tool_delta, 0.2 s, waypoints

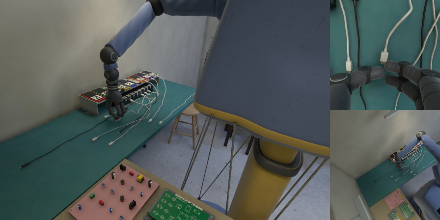R -265 589 933, 0 100 0, 82 -1 -57, 0, tips 0 -13 165, 15 8 164, -15 10 166. Base. Camera 629, 3 49 87, 100 -5 0

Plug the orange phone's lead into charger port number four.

R500500500500500500502t500499502i500500504m500504504 B500500500
